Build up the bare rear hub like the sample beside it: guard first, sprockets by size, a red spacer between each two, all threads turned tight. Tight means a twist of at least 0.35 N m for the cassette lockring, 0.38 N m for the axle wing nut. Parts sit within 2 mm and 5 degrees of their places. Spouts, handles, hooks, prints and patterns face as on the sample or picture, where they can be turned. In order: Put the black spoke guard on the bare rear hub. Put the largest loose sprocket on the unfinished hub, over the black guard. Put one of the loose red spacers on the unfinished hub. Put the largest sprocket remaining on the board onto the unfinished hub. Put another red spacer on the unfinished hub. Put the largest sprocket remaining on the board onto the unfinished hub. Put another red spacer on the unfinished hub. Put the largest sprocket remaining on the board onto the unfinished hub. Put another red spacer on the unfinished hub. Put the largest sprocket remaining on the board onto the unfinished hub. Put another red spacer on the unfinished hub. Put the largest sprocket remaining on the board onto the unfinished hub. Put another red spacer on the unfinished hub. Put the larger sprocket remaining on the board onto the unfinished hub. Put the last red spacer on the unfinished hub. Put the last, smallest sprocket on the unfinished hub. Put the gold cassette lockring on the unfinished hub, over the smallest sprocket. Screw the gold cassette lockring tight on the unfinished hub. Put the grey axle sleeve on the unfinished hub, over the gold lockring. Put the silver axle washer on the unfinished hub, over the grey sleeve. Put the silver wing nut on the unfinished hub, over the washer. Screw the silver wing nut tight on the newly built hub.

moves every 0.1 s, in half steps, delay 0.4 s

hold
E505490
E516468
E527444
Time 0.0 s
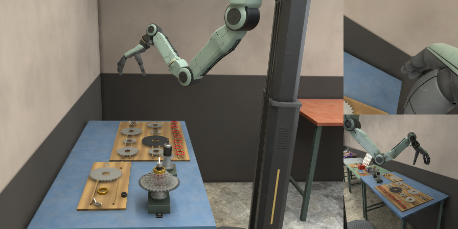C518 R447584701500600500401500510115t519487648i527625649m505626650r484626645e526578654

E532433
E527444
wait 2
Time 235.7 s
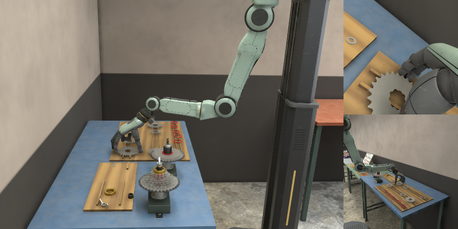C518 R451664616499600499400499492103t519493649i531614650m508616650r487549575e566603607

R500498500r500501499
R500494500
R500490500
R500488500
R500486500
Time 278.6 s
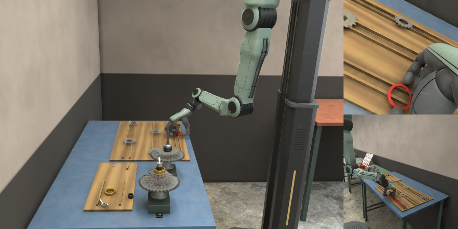C518 R513667670501597478400500495028t522524629i522589631m507553590r487548580e585605615

R500498500m500500496r500500496
R500494500t500504499m500500496r500500497
R500486500i500497500m500500496r500500497
R500480498m500500496r500500497
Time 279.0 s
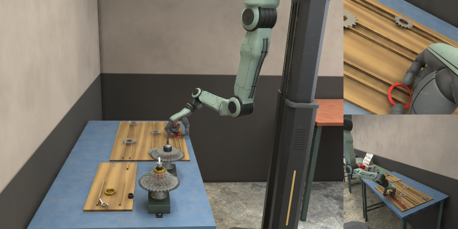C518 R513667670501597478400500495023t522527628i522586630m508553588r487548578e585605615

R500486498t500502500i500498500m500500497r500501497
Rm500501498
Rm500501500r499501500
Ri500497499m500500501
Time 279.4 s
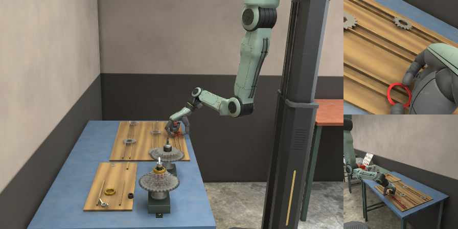C518 R513665670501597478400500495022t522528628i523585630m508552583r487548574e585605615

R500496500m500500502r500500501
R499480494
R498462484500498500500
R496446464500496502500
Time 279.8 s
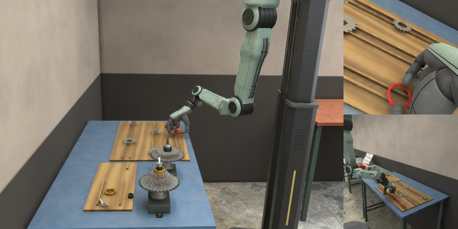C518 R513664670501597478400500495022t522528629i522585631m508553580r487549571e585605615

R493440446500494502500
R491440429500492500500
R490442419500492500500
R489446413498492500500t501503499
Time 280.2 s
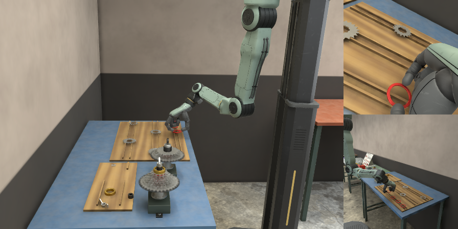C518 R513658668501598478400500494022t522528629i522585630m508553582r487549572e586605614

R489452411498490502500m500500499
R489456409498490502500t501504499i501496499r500501499
R488458407498490502500m500500498
R488462405498488502500m500500498r500501498
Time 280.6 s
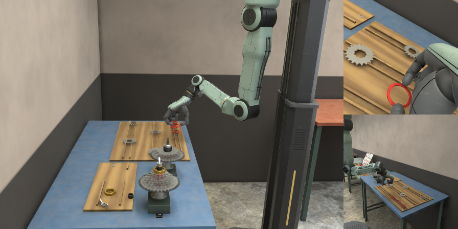C518 R511644651502598479401500489022t522528629i522585630m508553582r487549572e590606606

R488466405498488502500m500500498
R488468403498488502500m500500498
R488470403498490500500
R486472403498490502500
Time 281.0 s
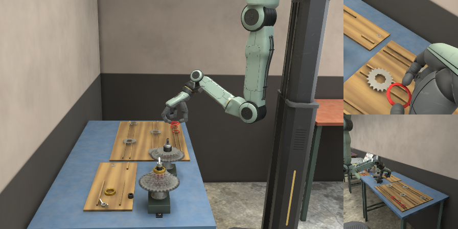C518 R508634631502598480402499481022t522528629i523585631m508553580r487550571e595606599

R486476401498490502500
R488480399498490502500
R488484399498490502500
R486488401498490502500
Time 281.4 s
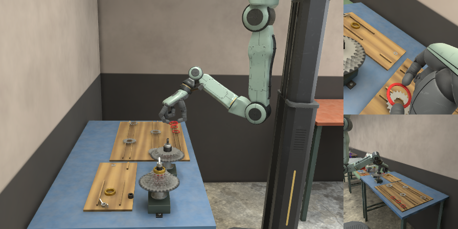C518 R505626607504598481404498471022t522528629i523585631m508553578r487550570e602606597

R486492403498492502500
R487500409498494502500
R487508417498496502500
R491518437498496500500
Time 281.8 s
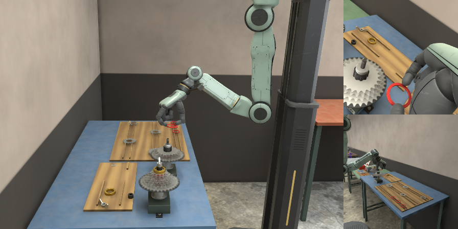C518 R503623587504598481406497465022t522528629i523585631m508553578r487550570e604606599

R494524458
R496518480
hold
Rt500503499
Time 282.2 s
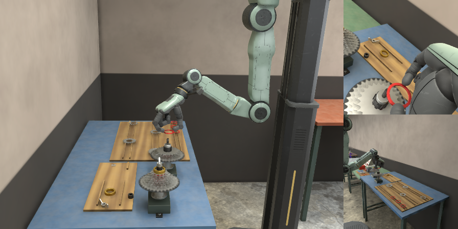C518 R501623568504598482408497461022t522528629i523585631m508553578r487550570e602606602

Rt500502499i500497499m500500501
R500502500m500500502r500500501
R500514500m500500503r500499502
R498528500
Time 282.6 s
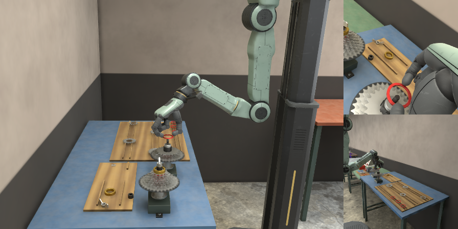C518 R500626564505598481408497460022t522528629i523585631m508553578r487550570e601606603

R498534500
R500534500502500502500
R500532500
R500534500
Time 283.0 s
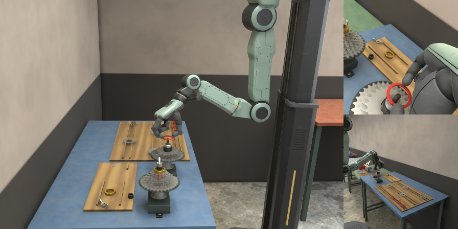C518 R500628564505598481408497460022t522527629i522585630m508553580r487550571e602606603

R500532500
R500528500
R500516500
R500506500
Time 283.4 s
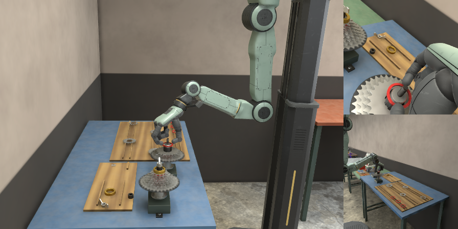C518 R500636564504598482408496460022t522527629i522585630m508553581r487549572e605606604

hold
hold
Ri500498499m500500501r500500501
Rt500501500i500499500
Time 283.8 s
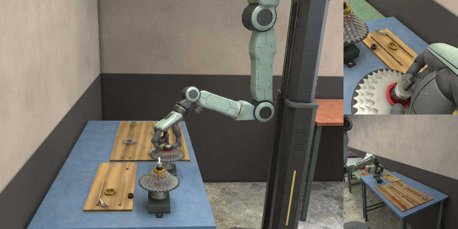C518 R500641564504598482408496460022t522528629i522585630m508553581r487549572e606605604

Rt500499500i500501500m500500499r500500499
Rm500500499r500500499
Rt500498500i500502500
Rt500496500i500504500m500500504r500499503
Rt499495502i499505502m500499506r500499506
Rm500500506r500499506
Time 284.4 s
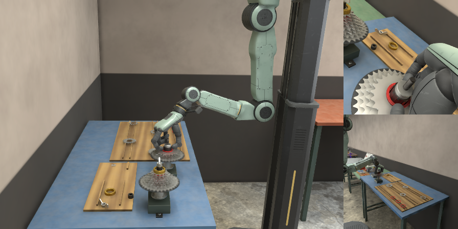C518 R500641564504598482408496460023t522527629i522585630m508553581r487549572e606605604

Rm500500504r500500504
Rm500500503r500500503
R502498500m500500503
R502484500m500500503
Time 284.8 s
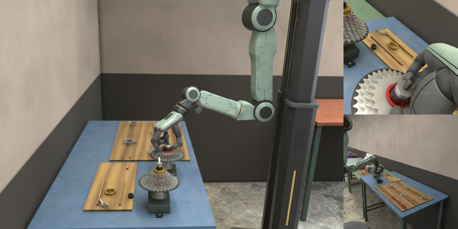C518 R500641564504598482408496460030t521522630i522590632m508552586r487548577e606605604

R500464498502500500500m500501503
R500440496510500503500m500500501
R500426498521500504500m500500499
R499428506522500504500
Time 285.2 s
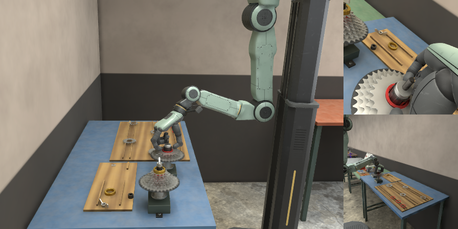C518 R500640564504598482408496460031t521522631i521591632m508552589r487548580e606605604

R495440515521500504500
R495466513514500503500
R498490504
hold
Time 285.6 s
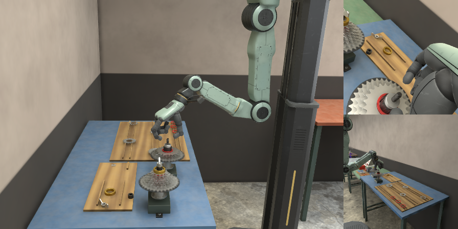C518 R500625565501600494408499460031t521522631i521591632m508552590r487548580e600606604

R500500500
hold
Rt501498504i500504505m500500504
Rt501490512i502514514m499503522
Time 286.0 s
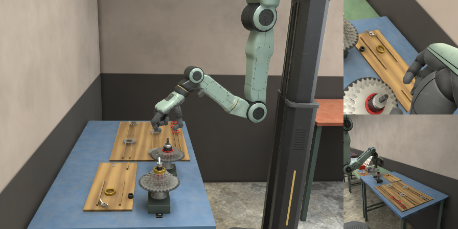C518 R499621567500600500408500460031t521522631i521591632m508552590r487548580e597606603

Rt502478517i502526516m498526547
Rt498471512i505528510m499555553
Rt499478505i506514503m501559535
Rt498489500i507504500m502548512
Rt499495499i505501500m502525501
Rm501512500
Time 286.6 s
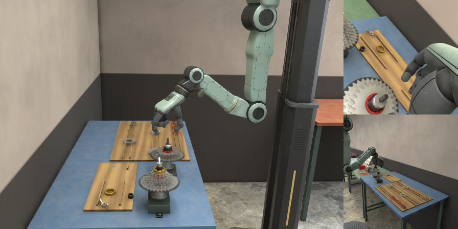C518 R499621567500600500408500460052t522511643i522607647m507556615r487548580e597606603

hold
Ri500503499
hold
hold
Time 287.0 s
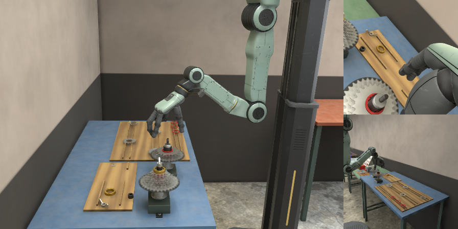C518 R499621567500600500408500460114t520489648i530621651m508623650r487548580e597606603

R494496523500502500500t500506501i500499500m500499499
R487496548500506500500t500509502i500496501m500496500
R481508570498508500500t500509501i500493501m500492500
R479524587498510500500t499506500i500493499m500490500
R475538593500514500500t499504500i500495498m500490500
